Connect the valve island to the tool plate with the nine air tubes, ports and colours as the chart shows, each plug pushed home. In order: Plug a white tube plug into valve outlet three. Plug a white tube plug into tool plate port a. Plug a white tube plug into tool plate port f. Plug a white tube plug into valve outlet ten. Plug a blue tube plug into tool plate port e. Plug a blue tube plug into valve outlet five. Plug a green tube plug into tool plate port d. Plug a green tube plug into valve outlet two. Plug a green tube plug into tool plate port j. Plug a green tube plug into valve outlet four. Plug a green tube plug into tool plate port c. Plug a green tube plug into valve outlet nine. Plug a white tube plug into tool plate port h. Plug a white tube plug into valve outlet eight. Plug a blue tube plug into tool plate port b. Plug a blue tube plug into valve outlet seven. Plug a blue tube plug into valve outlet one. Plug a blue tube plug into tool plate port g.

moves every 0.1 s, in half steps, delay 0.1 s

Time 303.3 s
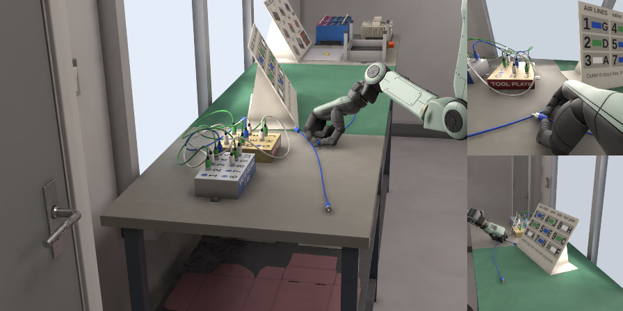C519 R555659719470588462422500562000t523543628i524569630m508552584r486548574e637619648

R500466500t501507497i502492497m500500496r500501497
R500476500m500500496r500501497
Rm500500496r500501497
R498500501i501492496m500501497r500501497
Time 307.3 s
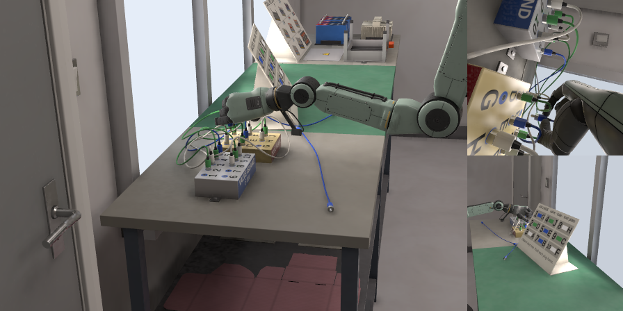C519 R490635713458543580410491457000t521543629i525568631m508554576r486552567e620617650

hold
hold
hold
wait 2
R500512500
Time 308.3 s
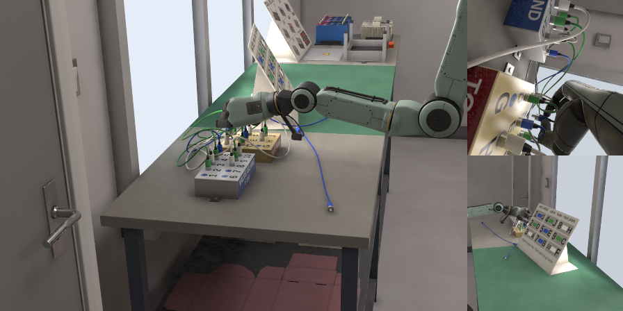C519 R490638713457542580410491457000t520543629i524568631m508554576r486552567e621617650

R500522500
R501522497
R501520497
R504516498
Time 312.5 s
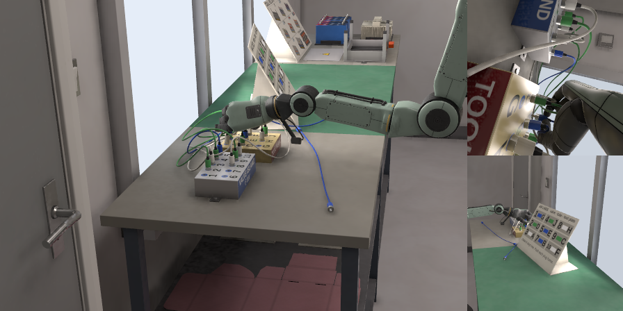C519 R490640713458542580410492457000t521543629i524568631m508554576r486552567e620617650

R507502492
R506506495
R505510496
R503512496
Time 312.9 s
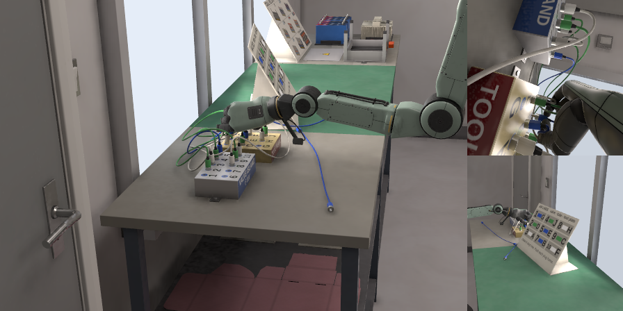C519 R491641713458542580410491457000t521543629i524568631m508554576r486552567e622617650

hold
hold
hold
R504504498
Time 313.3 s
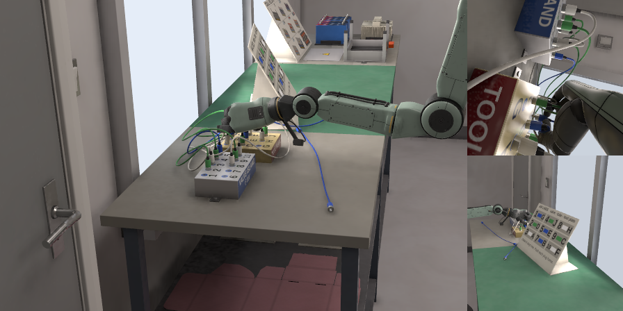C519 R491641712457542580410491457000t520543629i524569631m508554576r486552567e622617650

R504500498
R500496500
R496494502
R497498504
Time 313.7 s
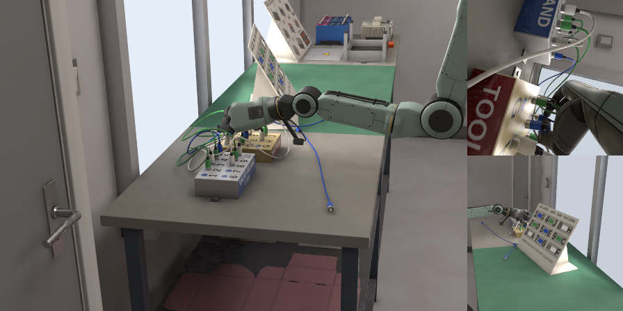C519 R491641712458542580410492457000t521543629i524568631m508554576r486552567e622617650

R497504504
R496508502
R498512501
hold
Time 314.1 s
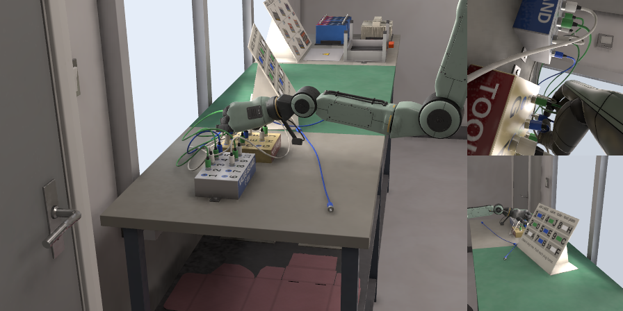C519 R490641713458542580410491457000t521543629i524568631m508554576r486552567e621617650

hold
hold
hold
hold
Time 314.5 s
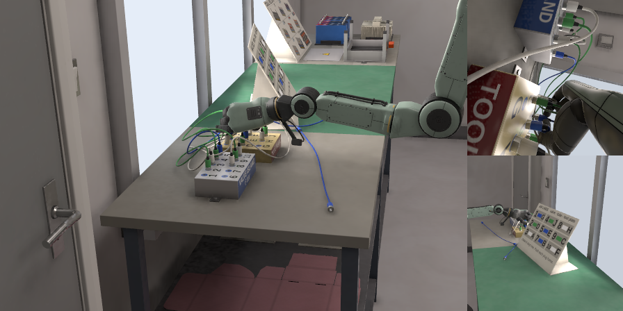C519 R490641713458542580410491457000t520543629i524569631m508554576r486552567e621617650

hold
R500510500
R500514500
hold
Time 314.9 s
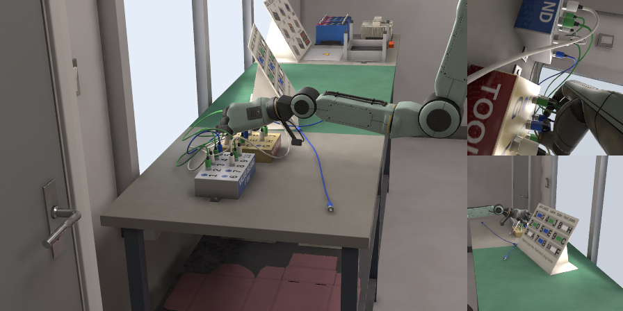C519 R490641713457542580410491457000t520543629i524569631m508554576r486552567e621617650

hold
hold
R502500499
R502490499
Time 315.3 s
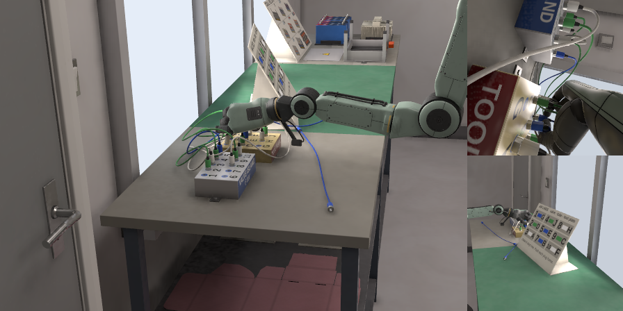C519 R490642713458542580410491457000t520543629i524568631m508554576r486552567e621617650

R500482500
R500476500
R500472500
R498476501t503514493i503486492r500500499
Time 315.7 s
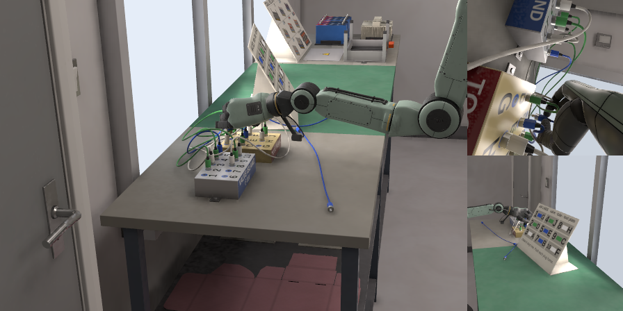C519 R490637713458542580410491457000t521543629i524568631m508554576r486552567e621617650

R498486501t502510495i502490494m500500499
Rt502509496i502491495
hold
R500500500
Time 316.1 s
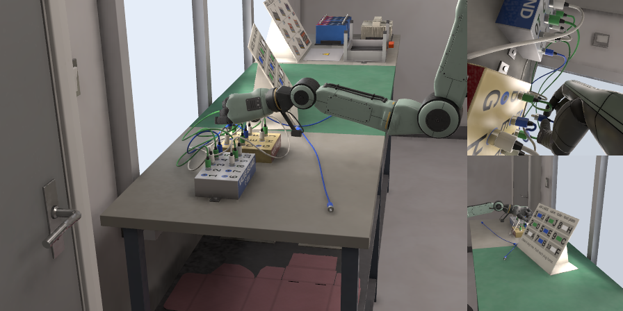C519 R490635713458542580410491457000t521543629i525568631m508554575r486552567e621617650

hold
hold
R502512499
R502522499
R502520499501500502500
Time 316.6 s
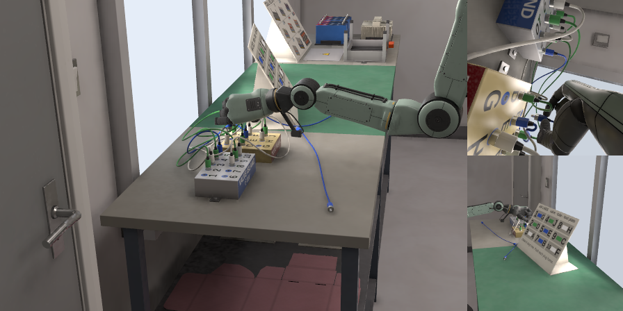C519 R490636713458542580410491457000t522543629i525568631m508554575r486552567e621617650

R500516500
R500516500
R500514500
R502518499t502511495i501489495m500500501r500500501
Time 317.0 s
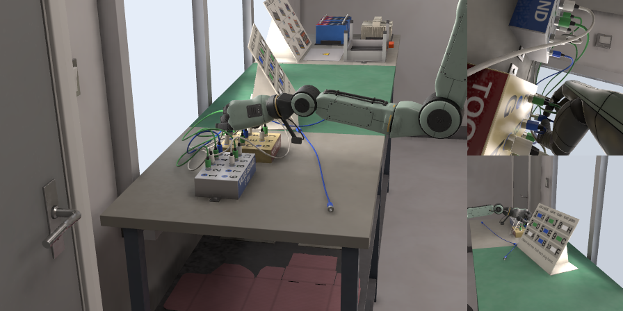C519 R490640713457541580410491457000t521543629i525568631m508554575r486552567e621617650

R502520499t503513494i502488494
R500518500t504514493i503486492
R500514500t504516492i503484491
Rt504517490i502482489
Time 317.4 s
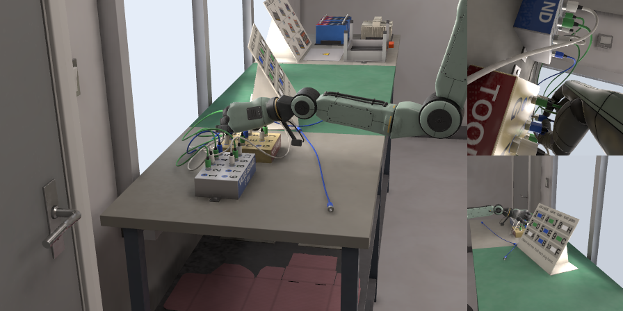C519 R490641713457541580410491457000t520543629i526569632m508554576r486552567e621617650

Rt504518490
hold
Ri501481488
hold
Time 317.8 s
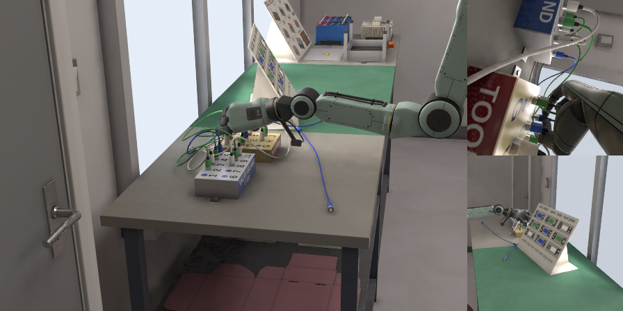C519 R490641713457542580410491457000t519544629i527569632m508554576r486552567e621617650

hold
hold
hold
R500498500
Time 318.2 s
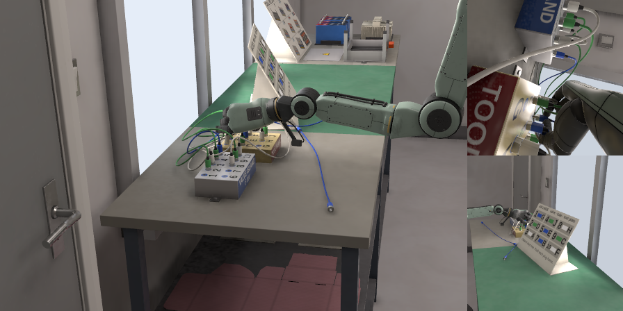C519 R490642713458542580410491457000t518544629i524569632m508554576r486552567e621617650

R501486502498500501500
R500480504492496497500
R499480507486488493500
R496482506483484492500
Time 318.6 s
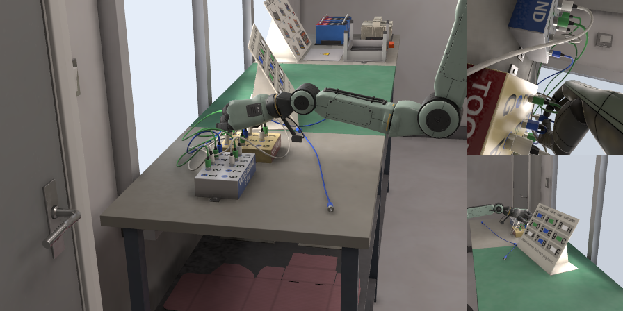C519 R490639713457545579410492456000t520544629i524568632m508554576r486552567e620617651

R494486507483484492500
R496492506489490494500
hold
R500500500t504517491i503483490
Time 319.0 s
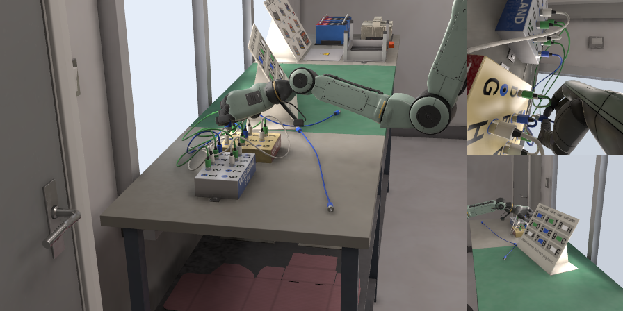C519 R489637714452555568415491448000t520544629i524568632m508554576r486552567e617616654

Rt504512494i503487493m500500499r500500499
Rt503509496i501490495
hold
hold
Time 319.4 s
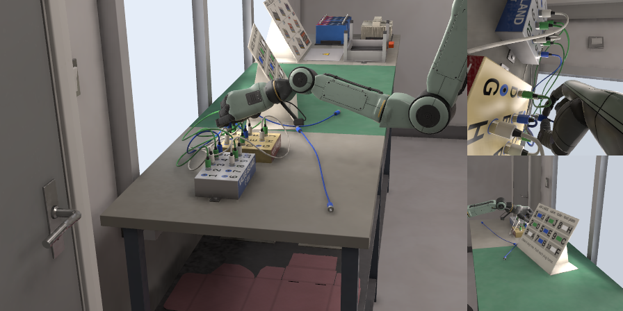C519 R489637714453556568415491448000t521543629i527568632m508554575r486552567e617615654

Rm500500501
hold
hold
R500508500499500503500
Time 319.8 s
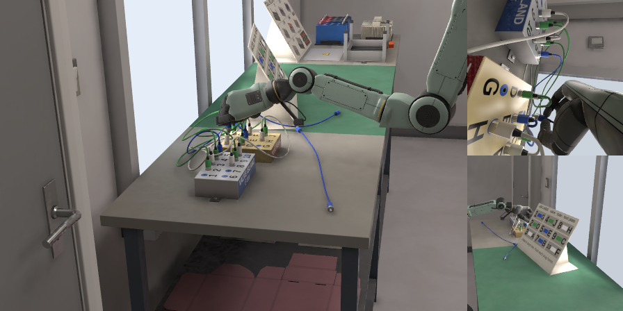C519 R489637714453556568415491448000t521543629i525568632m508554576r486552567e617615654

R500514500497500504500
R502516499
R503514501499500503500
R502514499t503510495i502489494r500500501
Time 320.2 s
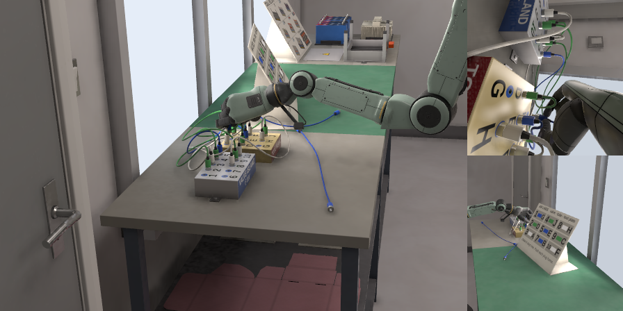C519 R489639714452556567415489448000t521543629i525569632m508554576r486552567e617616654

R500514500t503512494i502488493
R500512500t503514493i502486492
R500512500t503515492i503485491
Rt504517491i504483490
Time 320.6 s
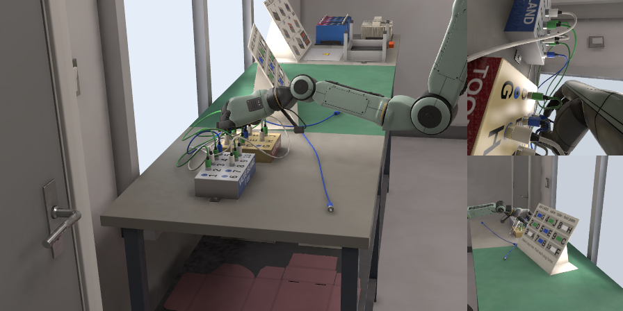C519 R489642714451556567415488448000t520543629i524569632m508554576r486552567e618616654

R502508499t505518490i504482489
hold
hold
R500502500
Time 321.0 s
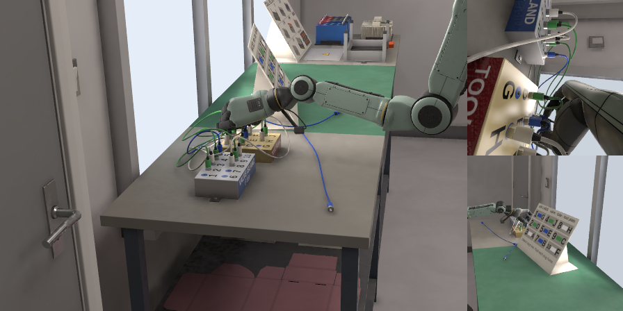C519 R489642714451556567415488448000t520544629i524569632m508554576r486552567e618616654

R500498500
R502494499
R504492498
R504498500t503515492i503485491m500500499r500500499
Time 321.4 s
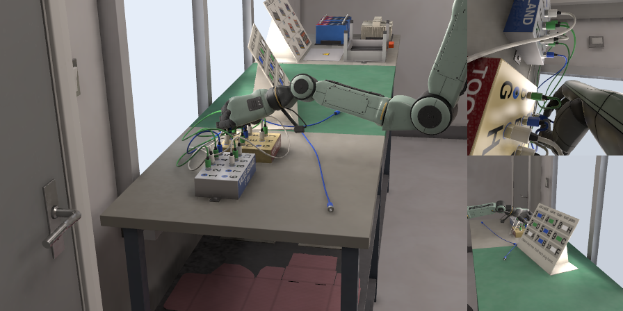C519 R490641714451556567415488448000t521544629i524568632m508554576r486552567e618616654

R504504500t502510495i502489494
R502510499
R502512499t503512494i502488493
Rt504513493i503486492m500500501
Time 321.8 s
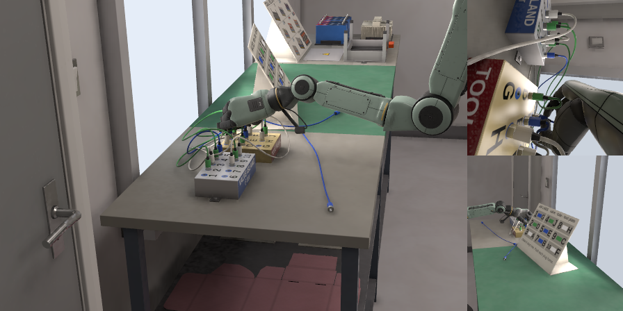C519 R490642714451556567415488449000t520543629i524569632m508554575r486552567e618616654

Rt504515492i503484491r500500501
Rt504517491i504483490
Rt504518490i502481488
hold
